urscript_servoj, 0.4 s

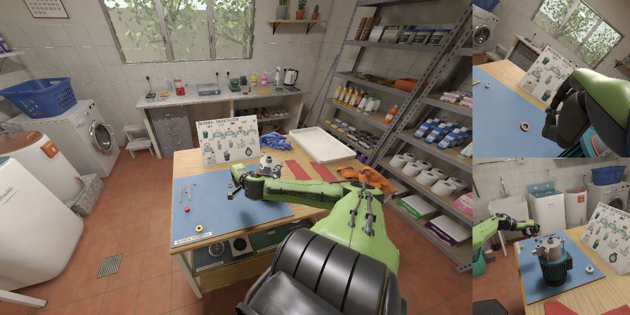R joints -20 67 124 -61 78, 468 -430 200, 36 -20 -91, 81 -42 41, 2, tips 18 34 106, 19 57 108, 6 45 63, -10 43 55. Torso joints 786. Base. Head -47 38. Camera 109 -63 733, 54 -57 -62, -73 -69 0
servoj([-0.3548, 1.1649, 2.1603, -1.0576, 1.3629])
rq_move(249)
set_thumb([0.018, 0.034, 0.106])
set_index([0.019, 0.057, 0.108])
set_middle([0.006, 0.045, 0.063])
set_ring([-0.010, 0.043, 0.055])
set_torso([0.786])
set_base([0.000, 0.000, 0.0000])
set_head([-0.8129, 0.6684])

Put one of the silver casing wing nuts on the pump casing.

servoj([-0.3400, 1.2836, 2.0825, -1.2329, 1.5784])
rq_move(255)
set_thumb([0.018, 0.038, 0.104])
set_index([0.020, 0.050, 0.104])
set_base([0.000, 0.000, 0.0002])
set_head([-0.8102, 0.6687])
